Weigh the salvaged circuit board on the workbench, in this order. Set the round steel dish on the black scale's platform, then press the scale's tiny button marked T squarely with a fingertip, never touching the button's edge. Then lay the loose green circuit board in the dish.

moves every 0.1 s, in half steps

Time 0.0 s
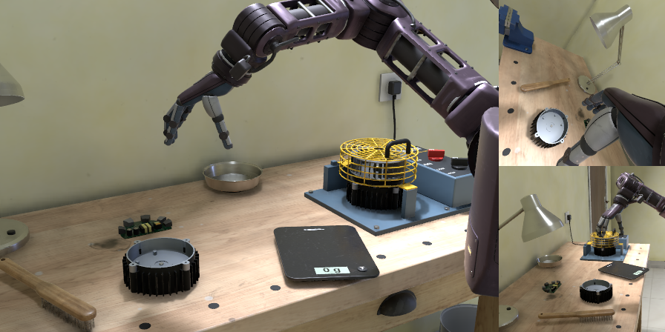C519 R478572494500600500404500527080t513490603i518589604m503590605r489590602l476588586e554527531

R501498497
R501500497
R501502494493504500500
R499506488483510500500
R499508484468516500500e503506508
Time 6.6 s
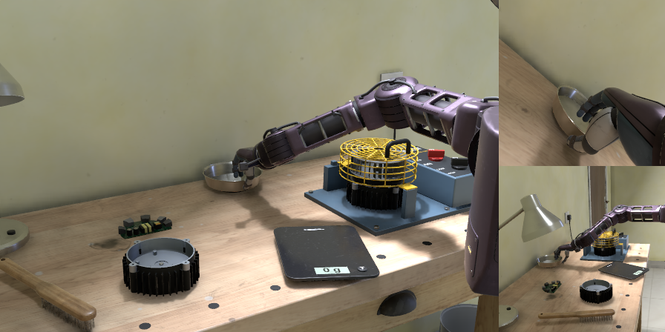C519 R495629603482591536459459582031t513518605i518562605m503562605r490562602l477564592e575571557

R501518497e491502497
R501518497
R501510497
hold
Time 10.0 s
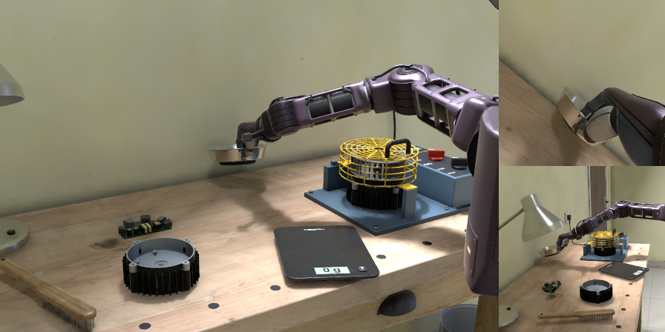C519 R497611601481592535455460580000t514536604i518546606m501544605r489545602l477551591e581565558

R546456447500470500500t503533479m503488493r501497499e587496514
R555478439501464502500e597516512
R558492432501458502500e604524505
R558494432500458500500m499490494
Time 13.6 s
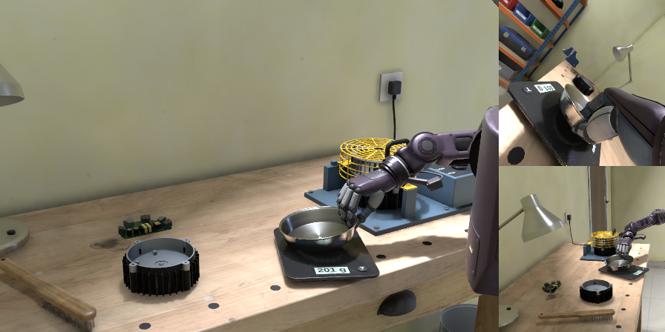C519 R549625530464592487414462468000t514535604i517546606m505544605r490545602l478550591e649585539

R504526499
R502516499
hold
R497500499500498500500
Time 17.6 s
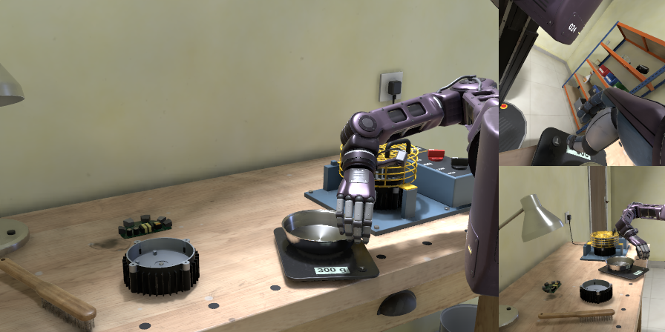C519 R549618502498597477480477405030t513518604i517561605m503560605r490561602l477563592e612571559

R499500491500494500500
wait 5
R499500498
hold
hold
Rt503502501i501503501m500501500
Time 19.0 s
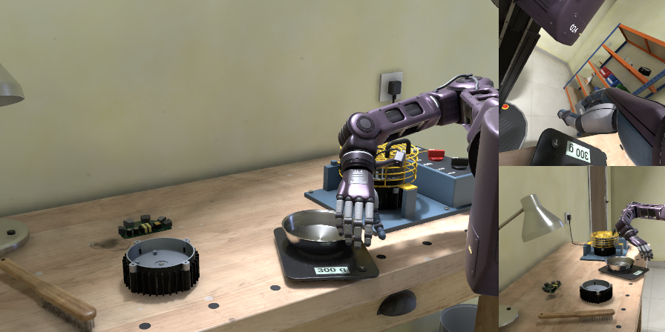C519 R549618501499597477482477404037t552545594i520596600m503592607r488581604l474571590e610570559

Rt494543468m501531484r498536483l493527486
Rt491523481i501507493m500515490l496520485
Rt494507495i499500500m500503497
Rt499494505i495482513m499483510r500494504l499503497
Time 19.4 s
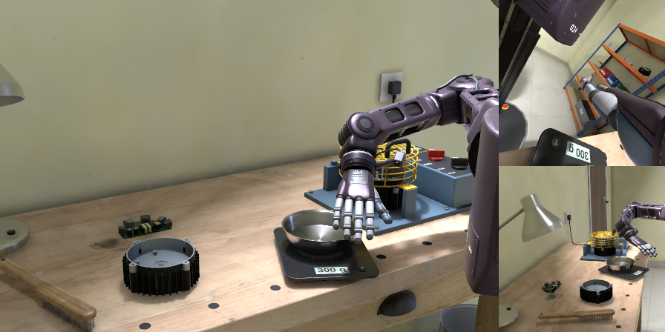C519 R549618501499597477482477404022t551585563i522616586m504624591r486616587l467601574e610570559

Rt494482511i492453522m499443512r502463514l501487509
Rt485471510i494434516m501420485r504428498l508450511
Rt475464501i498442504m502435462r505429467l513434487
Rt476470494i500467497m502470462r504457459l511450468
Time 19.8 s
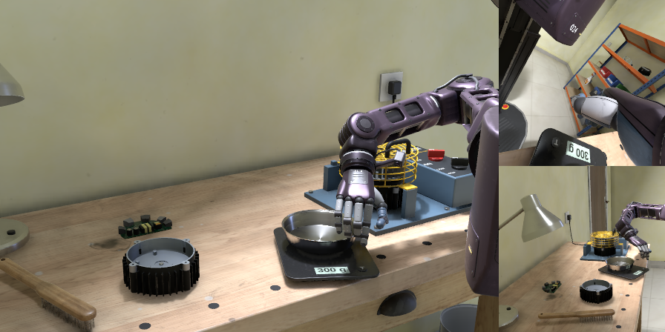C519 R549618501499597477482477404000t536558574i514553607m504543583r490546587l473553583e610570559

Rt483480494i501489498l508479470
Rt492491497i500497499m500499493l503497487
Rr500500495l501500495
R499504498t498498499r500500496l501500496
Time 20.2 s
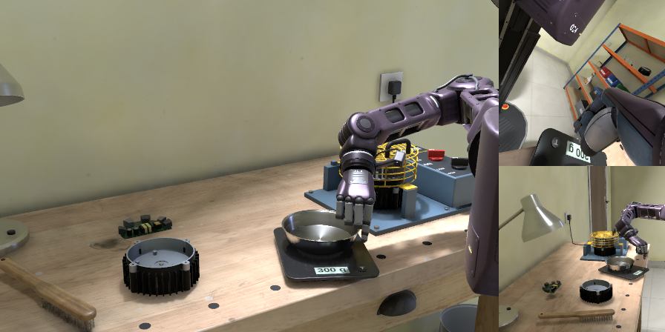C519 R549618501499597477482477404000t520539569i514541605m505537563r491534559l481532553e610570559

R499512498i500499500
R500524500i500498500
R500534500i500499500
R502536499
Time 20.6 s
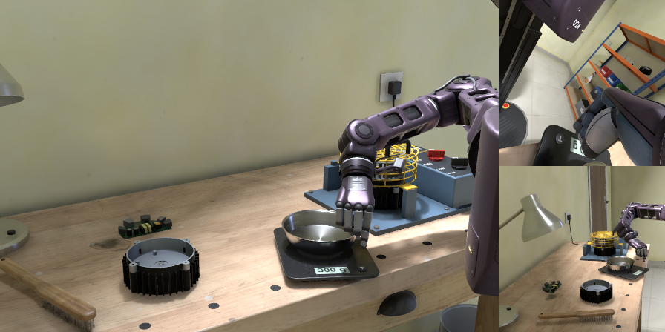C519 R549622502499597476482477404000t518537568i515539604m505536562r491534556l482532550e609571559

R501530497i500501500
R501520497
hold
hold
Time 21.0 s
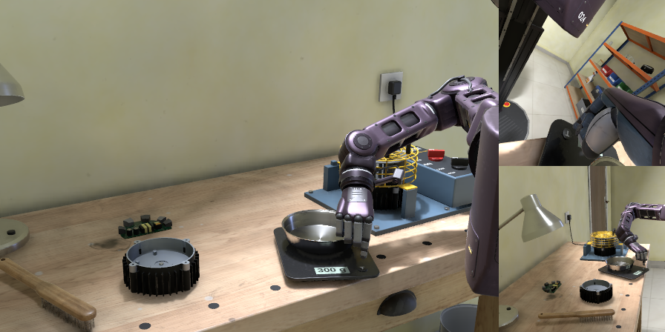C519 R549627502499597476482477404000t518537568i515538604m505536562r491534556l482532550e608571560

hold
R499504498502502503500
R499510498505502504500i500501501
R499516496505502504500
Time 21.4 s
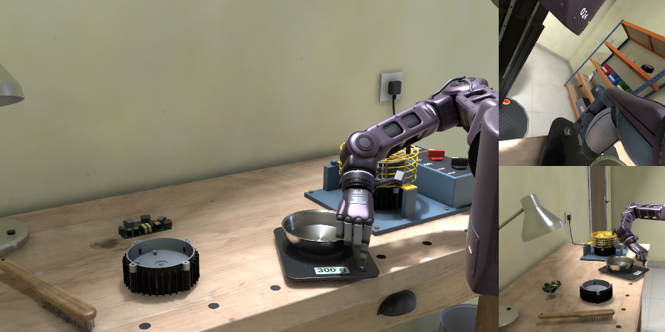C519 R549628502497598478482478404000t518537568i515539604m505536562r491534556l482532550e609571560

R499516496505502504500
R501516497i499501500
R501516497
R501516497
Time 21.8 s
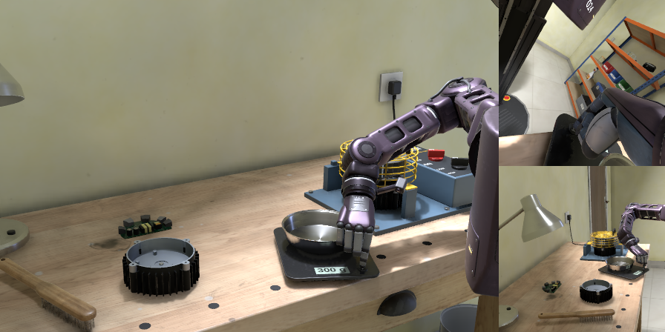C519 R549631501496598480481479404000t518537568i515540604m505536562r491534556l482532550e609572560

R499514498
Ri500503501
R499504498
R499494498
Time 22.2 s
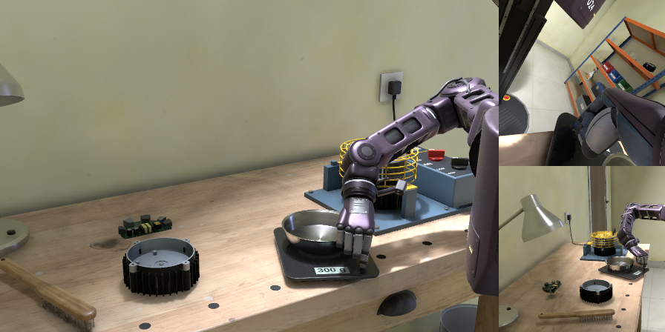C519 R549632501495598480481479404000t518537568i515540604m505536562r491534556l482532550e608572560

R499480498i499503501
R499462498i499503501
R499448498i500499500
R497432499
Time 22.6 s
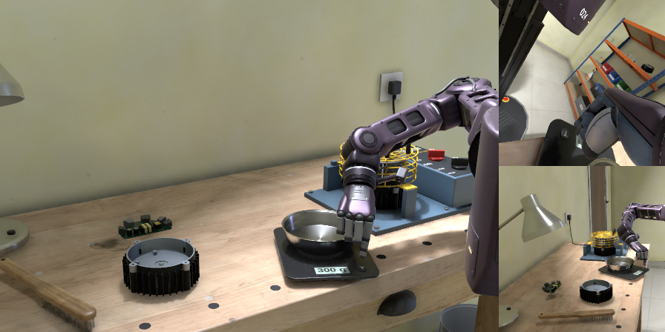C519 R549624502495598480481479404000t518537568i514542605m505536562r491534556l482532550e610571559

R491424501
R486434504
R482458505i500499500
R486480504
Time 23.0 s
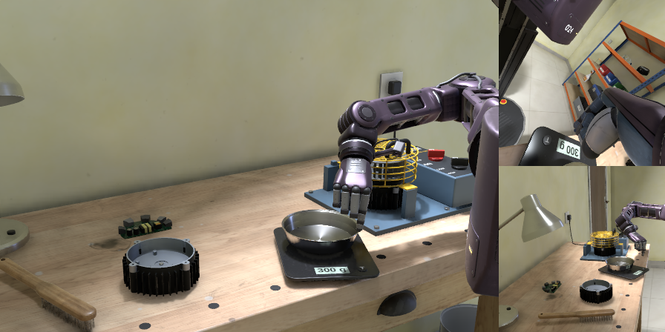C519 R547613503495598480481480404000t518537568i514541605m505536562r491534556l482532550e610570559

hold
hold
hold
hold
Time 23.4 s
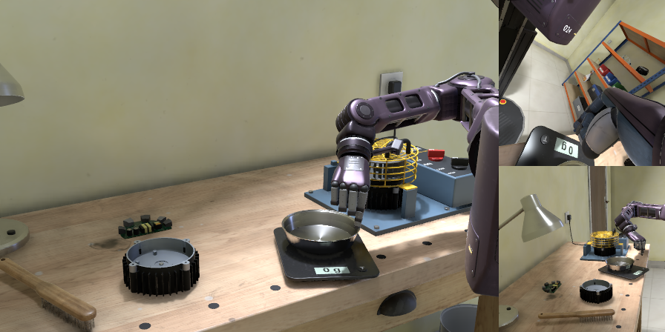C519 R546612503495598480481479404000t518537568i514540605m505536562r491534556l482532550e610570559

Rt499500507i499507502m500500504
Rt498493524i500524504m500504519
Rt496472536i501534503m499524537l500501500
Rt496457528i505538498m499544537
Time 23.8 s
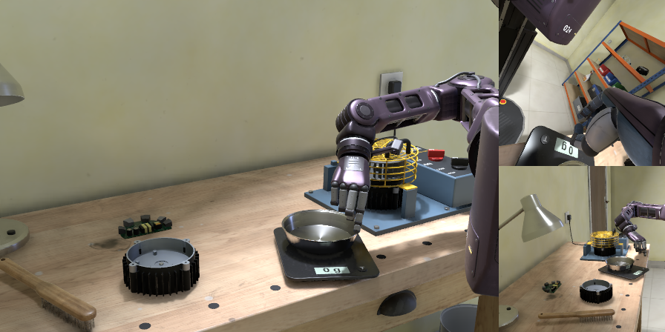C519 R546613503495598480481479404021t515523599i515567608m503548592r491534556l482533550e610570559

Rt497461512i505525497m500544522
Rt499476500i505517496m502532506l501500500
Rt499490498m502515500
hold
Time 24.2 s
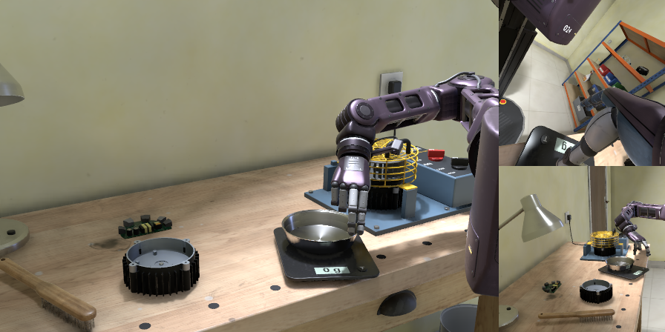C519 R546613503495598480481479404080t513491604i520586605m505588605r491534556l482533550e610570559

Ri500503499
Rt500499500m500501500
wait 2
R491498501500506500500t500512502i500491501m500492500
R482498505499512498500t500512501i500488501m500488500
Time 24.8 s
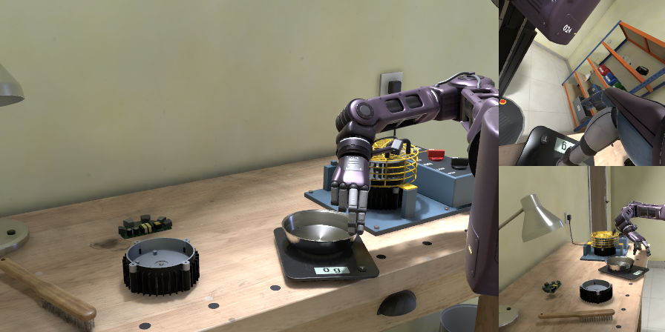C519 R545612503495598480480479404080t513492604i520586605m505588605r491534556l482533550e610570559

R467498512499522498500t500513501i500490500m500488500
R457496519501530497500t500510500m500488500
R448494523499538496500t500511500i500494499m500488500
R445494525499542496500t500510500i500490500m500489500
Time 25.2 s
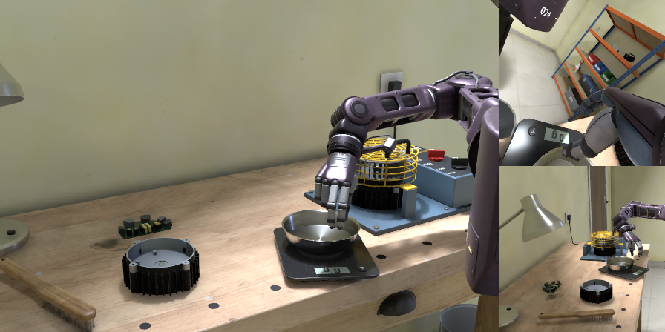C519 R538612507494598480463480410053t513507605i520574606m505571605r491534556l482533550e608569560

R442494525499542496500t500503500i500490500m500495500
R442494525501542497500t500503500i500496500m500496500
R442494525501542497500
R443494526501542497500t501514498i500495499m500492498r500500498l500500498
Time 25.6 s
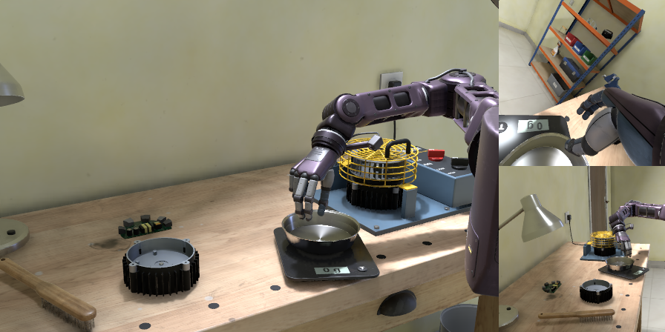C519 R526611512491598482438481424040t513513605i520566606m505564605r491534556l482533550e605568560

R445496525501542497500t500503499i500497499m500498499r500500499l500500499
R444496523499542498500t500499500i500499500m500501500l500500501
R442498525499542498500m500504501r500500501l500500501
R442500525496542498500
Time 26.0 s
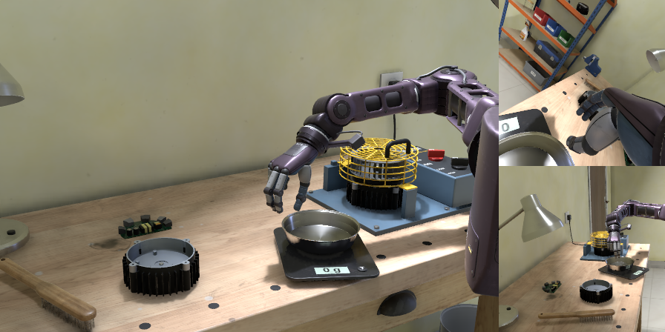C519 R515610518489598484419482445035t513516604i520564605m505563605r491533555l482533550e600566560

R444502523496542498500
R445502525496544498500e473484499
R445504525497544499500e467484498
R443506526496542501500e461486495
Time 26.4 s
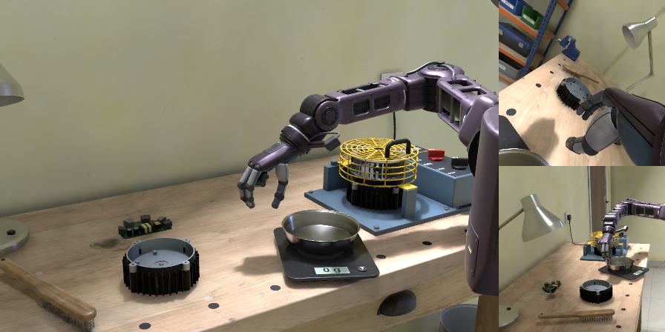C519 R505611523486598484407482467036t513515605i520564605m505564605r491533556l482533550e594564560

R444508523494542499500
R445506525494542499500
R445506525494542499500
R445508525496542501500
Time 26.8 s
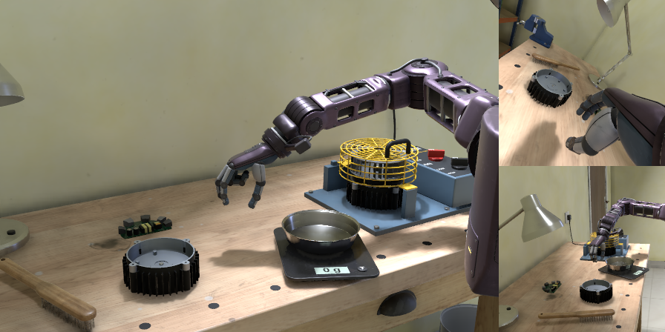C519 R494612528483597485402482495036t513515605i520564605m505564605r491533556l482533550e585562559

R445508522497542499500
R445508522496542498500
R444506523494544499500
R445506525494544499500
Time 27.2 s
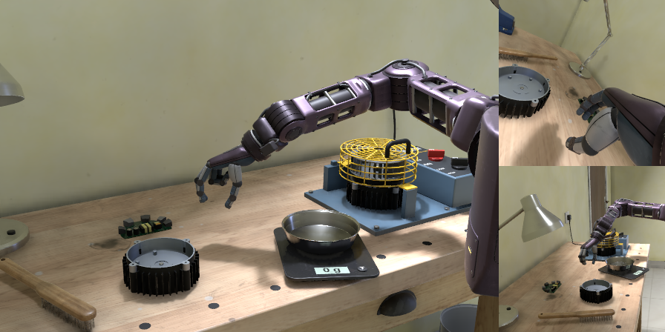C519 R482614534480597487405484527036t513515605i520564605m505564605r491533556l482533550e575562557

R445506525496542501500
R446508524497542499500e443498476
R444508523497542499500
R444506523496542498500
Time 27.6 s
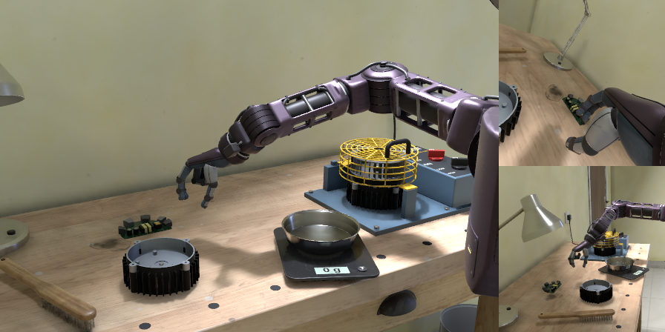C519 R471615540477597490417486553036t513515605i520564605m505564605r491533556l482533550e564562552

R444508523494542499500
R446506524494542499500
R445508522494544499500
R444510523496542498500
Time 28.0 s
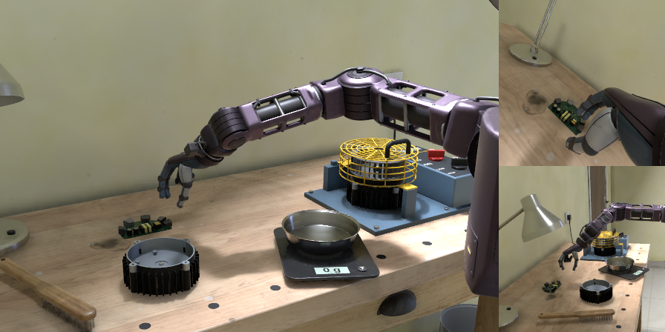C519 R459617545475597492435489575036t513515605i520564605m505564605r491533556l482533550e551564545

R436524526497536499500
R435538529499526498500
R448542523500516500500
R467534515
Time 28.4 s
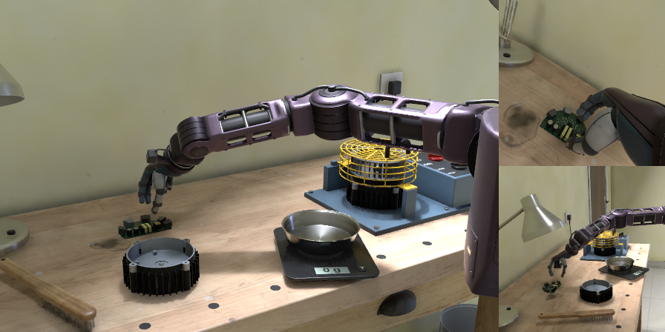C519 R447623551475597495450492586036t513515605i520564605m505564605r491533556l482533550e538571532

R486516507
hold
hold
R501500497
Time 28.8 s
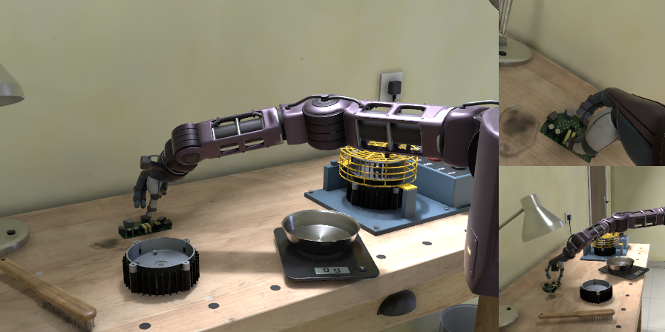C519 R445626552475597496451491587036t513515605i520564605m505564605r491533556l482533550e535573529

hold
hold
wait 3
R503496498
hold
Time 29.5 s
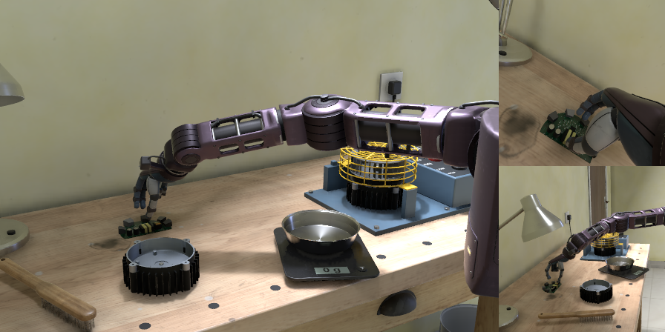C519 R445626552475597496451491587036t513515605i520564605m505564605r491533556l482533550e535574528

hold
hold
R501512497
R501526497
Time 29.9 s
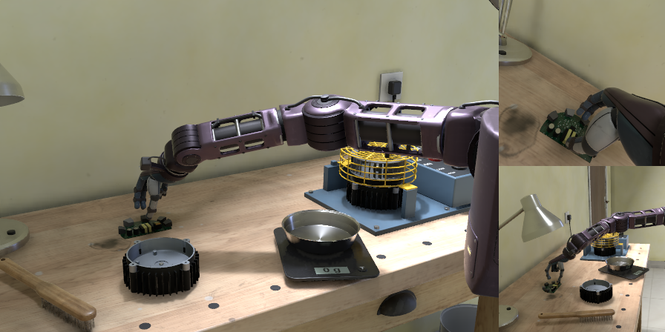C519 R445626552475597496451491587036t513515605i520564605m505564605r491533556l482533550e535574528

R501536497
R501534497t500506500i500495500m500495500e495516489
R502532496e492512488
R501526497t500506500i500495500m500495500e494512487
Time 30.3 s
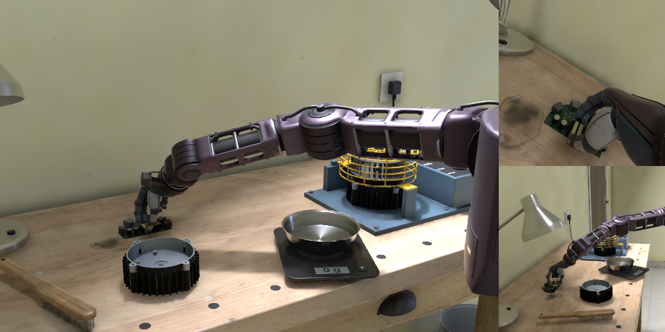C519 R445634552475597496451491587027t513520605i520560605m505560605r491533556l482533550e534577526

R502516499t500505500i500495500m500495500e497510492
Rt500505500i500495500m500495500e498506497
Rt500504500i500495500m500495500
Rt500499500i500495500m500495500
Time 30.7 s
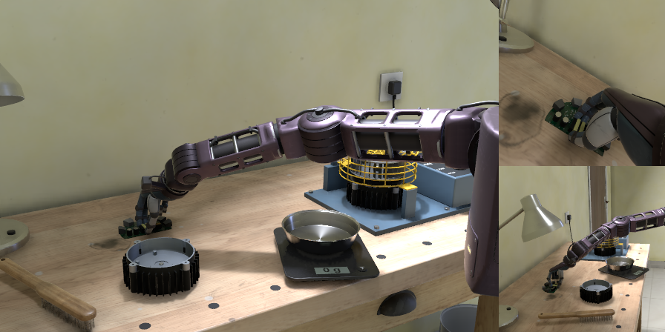C519 R445635552475597496451491587018t513524605i520555606m505555605r491533556l482533550e534578525

Rt500499500i500494500m500495500
Ri500500499m500495500
R502500496m500495500
Rt500507498i500496499m500499499
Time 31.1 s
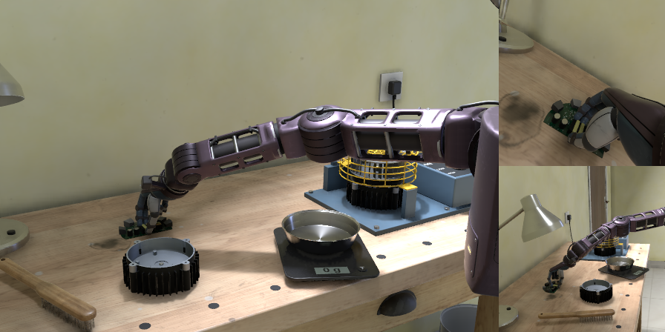C519 R445635552475597496451491587018t513521605i520553605m506551606r491533556l482533550e534578525

Rt501515496i499491499m499495498r500501498l501500498
Rt502522493i499488497m499492496r500500497
Rt502523492i498489496m499490495
Ri498489496r500500498l501500498
Rr500500498
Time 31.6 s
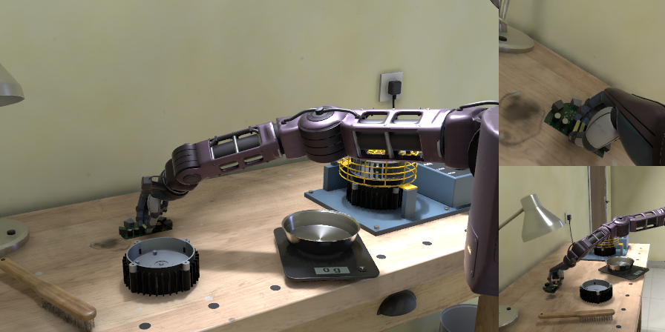C519 R445635552475597496451491587015t513523604i520551605m505551605r492534552l483533547e534578526

R501492497m500491496r500500498l500500498
R501476497r500500498l500500498
R502452499t502519494i498490497m500492497r500500498
R505428497t501516495i499491497m500494497r500500498l500501498
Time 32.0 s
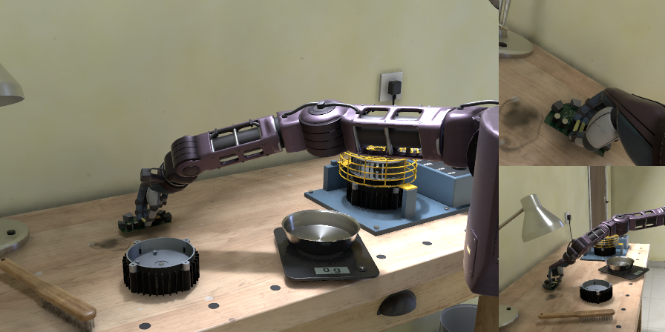C519 R445630552475597496451491587015t513524604i520551606m506551605r492533550l482533545e534576527

R516416494500496500500t501517495m499493497r500501498
R529414490500490500500t502519494i498489496m499492496
R556428486500482500500t502521493m499490496r500501499l500501499
R584448478500474500500t503522493i498488496r500501499
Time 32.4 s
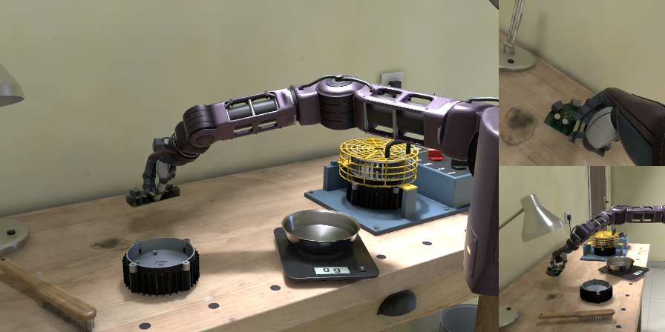C519 R452615550475597494444491582015t512524604i519551606m505551605r492534548l482534544e542566536

R605468473499466498500l500501499e607468587
R616482468499462498500i498488495r500501499e613478578
R619494466499460498500e615490567
R619498466499460498500e614500556
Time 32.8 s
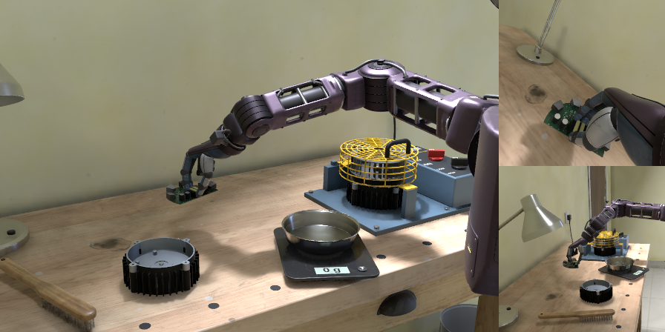C519 R474612544477597488426490566015t512523605i519551605m505551605r492535547l482535543e563561552

R617498467499460498500e615508546
R617496467499460498500e619514538
R617496467499460498500e617514527
R617498467499460498500
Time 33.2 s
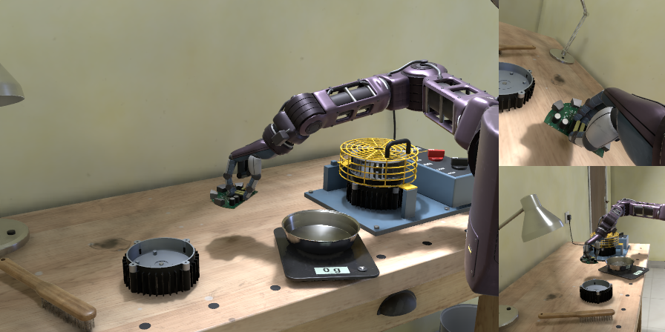C519 R494612538481597484413491548015t512523605i519551605m505551605r492535547l482535543e586563559

R619498466499460498500
R617498467499460498500
R617498467499460498500
R616498468499462498500
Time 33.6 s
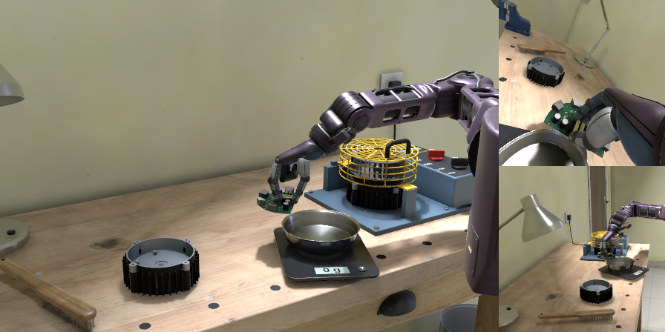C519 R517611532486597479403491524015t512523605i519551605m505551605r492535547l482535543e609569559

R603506470499466498500
R581522477499472498500
R551536483499480498500e553524482
R523540492
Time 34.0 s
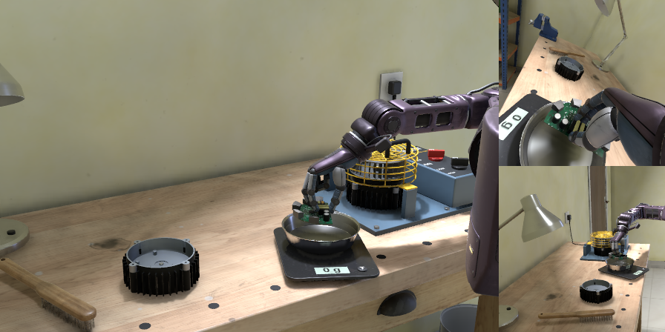C519 R534615527490597477401491505015t512523605i519551605m505551605r492535547l482535543e625574555

R505532497
hold
R499506498
hold
hold
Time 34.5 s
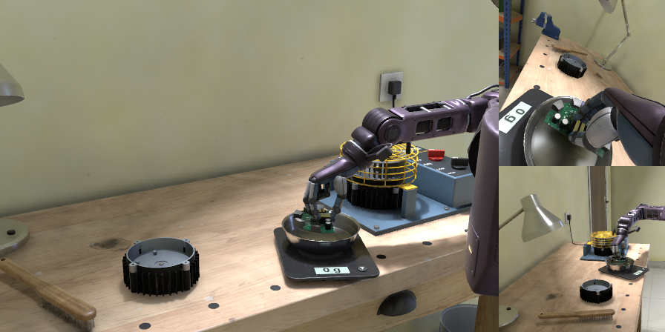C519 R534619527491597476400492504015t512523605i519551605m505551605r492535547l482535543e626575555

hold
hold
R496500498
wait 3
R499510498
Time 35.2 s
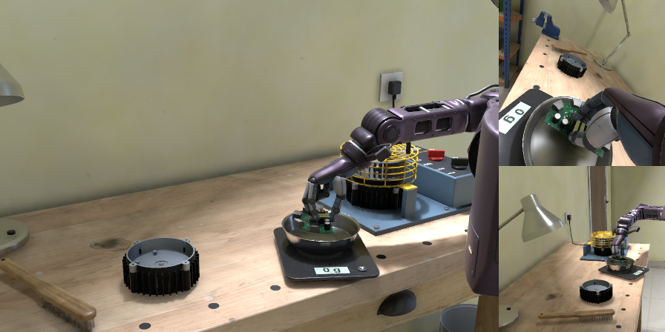C519 R534619527491597476400492504015t512523605i519551605m505551605r492535547l482535543e626575555

R499522498
R501532497
R501532497
R501528497
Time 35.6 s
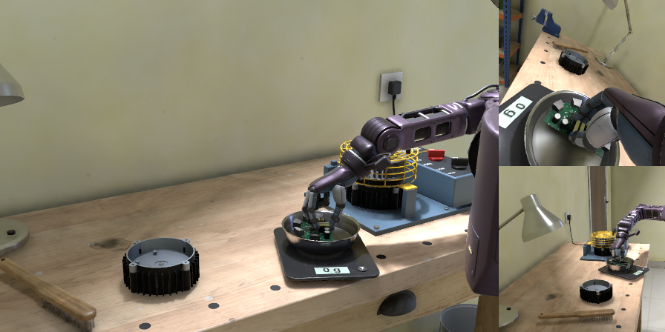C519 R534624527491597476400492504015t512523605i519551605m505551605r492535547l482535543e625575555

R499522498
R499512498
hold
hold
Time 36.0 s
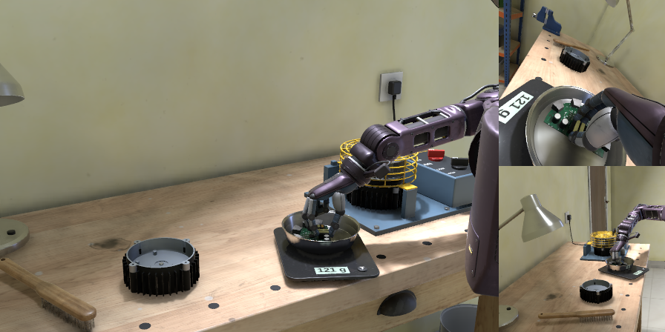C519 R534627527491597476400492504015t513523605i519551605m505551605r492535547l482535543e624575555

Rt502517495i499490497m500493497
Rt501506499i500497499m500498499
Rt500499500i500501500m500501500
Rt500497500i499503500m500503500
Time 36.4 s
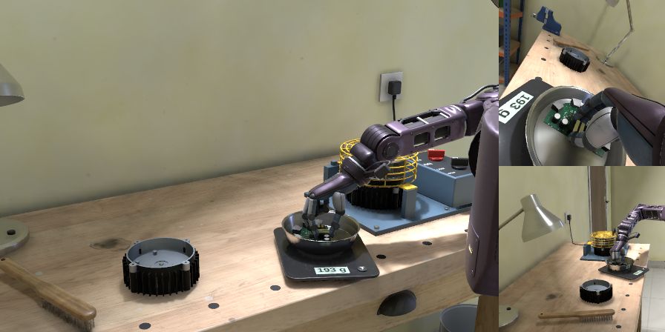C519 R534627527491597476400492504017t513522605i520552606m505552605r492535547l482535543e624575555

Rt500495500i500505500m500505500
Rt500493500i500510500m500510500r500500501l500499503
Rt500496500i500508500r500499505
Rt500499500i500504500m500505500r500500504l500498505
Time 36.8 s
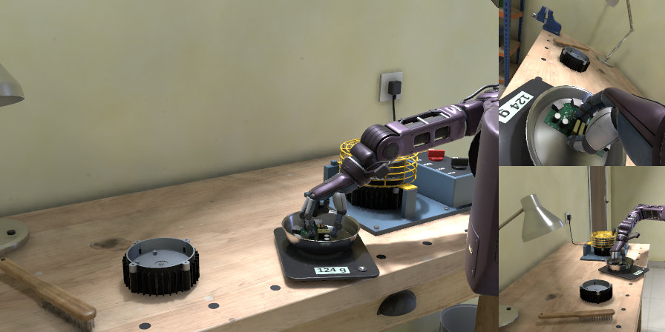C519 R534627527491597476400492504031t513517605i520560606m505561605r492535549l482534545e624575555

Rm500501500r500499503l500500503
Rt500501499r500500502l500500502
R499498498m500499500l501500501
R499488498r500500502
